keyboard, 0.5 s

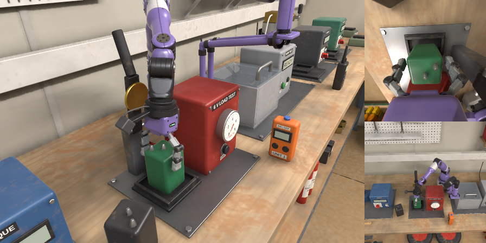R -65 350 463, -9 99 -12, -78 0 63, 82. Camera 1287, -2 48 88, 100 4 0

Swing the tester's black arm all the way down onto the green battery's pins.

> d19 r84 s4 k1 e12 l4 x32
